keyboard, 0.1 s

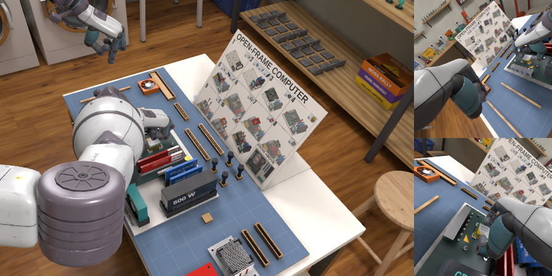R -94 882 752, 2 100 1, 86 -3 50, 19, tips 24 31 133, 26 85 135, 8 56 78. L -246 743 973, 0 100 0, -100 0 -9, 0, tips 30 -54 100, 26 -60 154, 8 -54 93. Camera 926, 6 75 66, 100 -8 0

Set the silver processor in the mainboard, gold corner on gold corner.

R> a1 f1 s1 i1 j1 x15
